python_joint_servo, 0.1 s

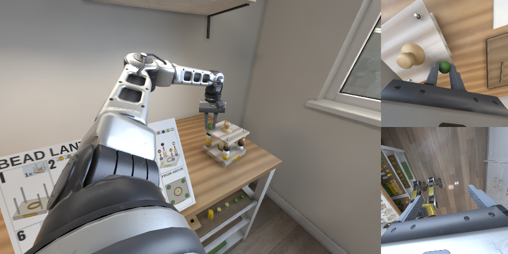R joints 6 138 21 91 -38 109 -163, 305 -351 446, 0 0 -100, 0 -100 0, 110. L joints -42 114 27 73 -67 80 -126, 431 537 152, 0 0 -100, -86 51 1, 26. Torso joints 367. Base. Head 62 30. Camera 82 80 465, 41 77 -50, 88 -47 0
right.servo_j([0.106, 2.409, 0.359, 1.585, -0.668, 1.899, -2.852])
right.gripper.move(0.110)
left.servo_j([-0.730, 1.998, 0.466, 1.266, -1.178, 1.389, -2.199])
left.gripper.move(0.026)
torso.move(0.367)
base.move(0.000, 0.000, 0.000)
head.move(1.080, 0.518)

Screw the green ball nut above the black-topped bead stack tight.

left.servo_j([-0.732, 1.996, 0.472, 1.271, -1.181, 1.389, -2.290])
left.gripper.move(0.012)
head.move(1.078, 0.519)
